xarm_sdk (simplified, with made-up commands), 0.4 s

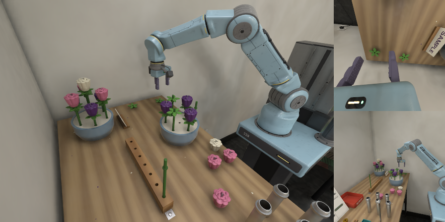R 522 -367 159, -2 5 -100, 95 30 0, 63. Base. Camera 870 260 482, -45 -71 -54, -85 52 3
arm.set_servo_cartesian([522.3, -367.5, 159.0, -180.0, -3.3, 107.8])
arm.set_gripper_position(747)
base.move(0.0, 0.0, 0.0)

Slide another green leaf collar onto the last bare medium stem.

arm.set_servo_cartesian([497.0, -443.5, 101.9, -180.1, -2.9, 106.0])
base.move(0.0, 0.2, 0.0)
